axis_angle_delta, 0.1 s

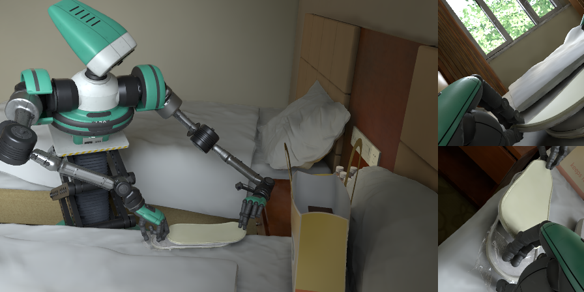R 502 71 19, -2 -3 -100, 36 93 -4, 24, tips 15 27 124, 23 66 125, 6 67 125, -10 40 66, -21 39 59. L 611 361 51, 43 -57 -70, -42 56 -72, 0, tips 15 -35 124, 23 -46 124, 6 -47 126, -10 -43 56, -22 -42 51. Camera 1709 -420 819, -81 49 -34, 50 86 5

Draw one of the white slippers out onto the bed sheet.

right position: 0.0 -0.1 -0.2; rotation: -0.98 0.18 -0.08 0.3; gripper: 2.4; thumb: 0.0 0.0 0.0; index: 0.0 0.0 0.0; ring: 0.0 0.0 0.0; little: 0.0 0.0 0.0
left position: -0.2 -0.4 2.0; rotation: -0.20 -0.23 0.95 1.6; thumb: 0.5 -3.9 -2.1; index: -0.7 1.8 -1.0; middle: -0.3 2.0 -1.4; ring: 0.0 0.1 0.1; little: 0.0 0.0 0.0
